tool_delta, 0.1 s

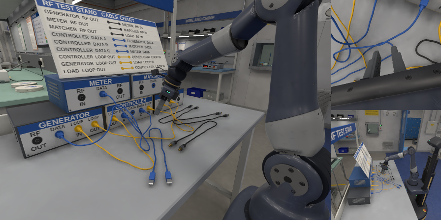R -28 227 643, -42 91 5, 9 -1 100, 24. Base. Camera 319, 1 33 94, 100 -2 0

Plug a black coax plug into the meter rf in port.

R475462493516500469500 B500500500
